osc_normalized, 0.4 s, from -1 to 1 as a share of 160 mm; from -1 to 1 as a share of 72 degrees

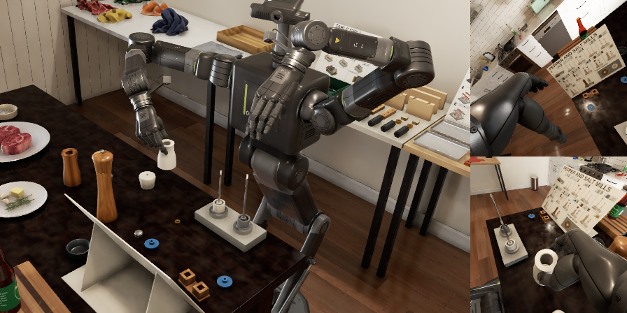R 341 -150 215, -33 37 -87, 75 66 0, 25, tips 15 19 124, 14 73 125, 6 45 63, -10 42 56, -22 41 51. L 397 277 491, 0 0 -100, -100 0 0, 96, tips 15 12 123, 21 -106 124, 4 -106 125, -13 -107 122, -28 -104 102. Base. Camera 1270 932 1056, -65 -56 -52, -68 73 7

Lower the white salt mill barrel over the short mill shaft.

[-0.051, 0.534, 0.222, -0.004, 0.005, 0.034, 0.79, 0.000, 0.000, 0.000, 0.000, 0.000, 0.000, 0.000, 0.000, 0.000, 0.000, 0.000, 0.000, 0.000, 0.000, 0.000, 0.004, 0.004, -0.002, 0.000, 0.000, 0.000, -1.00, 0.000, 0.000, 0.000, 0.000, 0.000, 0.000, 0.000, 0.000, 0.000, 0.000, 0.000, 0.000, 0.000, 0.000, 0.000, 0.000, 0.000, 0.000]
